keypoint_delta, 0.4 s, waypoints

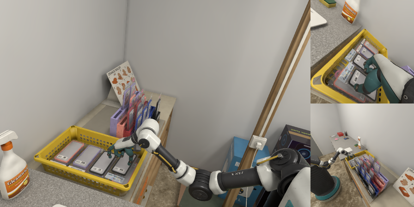R -64 680 727, 0 100 0, -97 0 23, 50, tips 15 9 124, 21 42 63, 4 106 125, -10 38 59, -21 38 54. Base. Camera 1650, 6 45 89, 99 -13 0

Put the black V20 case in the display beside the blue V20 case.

R495557477503500500494500501t501500500i500500500m500500500r500500500l501500500 B500500500
